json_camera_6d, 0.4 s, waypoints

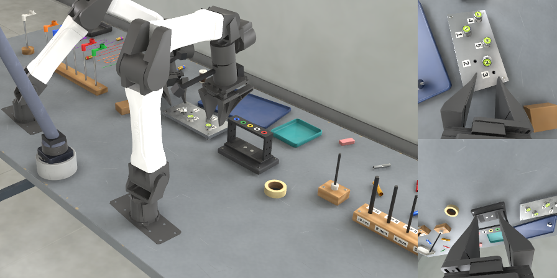R 14 -51 1515, 9 80 59, -65 -41 65, 42. L -94 -115 1850, 20 97 -12, -94 16 -29, 42. Camera 885, 3 -86 -51
{"right": {"position": [0.014, -0.051, 1.515], "rotation": [-0.758, 0.440, -0.481, -0.646, -0.407, 0.646], "gripper": 0.042}, "left": {"position": [-0.094, -0.115, 1.850], "rotation": [0.261, -0.174, -0.949, -0.944, 0.161, -0.289], "gripper": 0.042}}

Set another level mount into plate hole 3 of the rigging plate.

{"right": {"position": [0.014, -0.051, 1.515], "rotation": [-0.758, 0.439, -0.483, -0.647, -0.406, 0.645], "gripper": 0.042}, "left": {"position": [-0.076, -0.098, 1.822], "rotation": [0.242, -0.168, -0.956, -0.950, 0.159, -0.268], "gripper": 0.042}}
